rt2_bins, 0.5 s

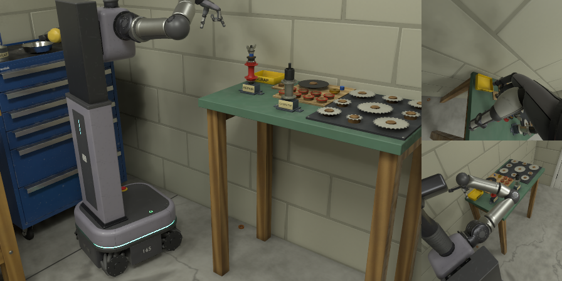R 374 -286 1107, 0 0 -100, 91 -43 0, 59, tips 12 -9 104, 13 88 104, 5 37 63, -8 34 56. Base. Camera -811 -1860 1390, 55 75 -38, 80 -60 -3

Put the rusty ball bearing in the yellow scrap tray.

0 149 140 115 131 129 120 66 128 128 128 128 128 128 128 128 128 128 128 128 128 128 128
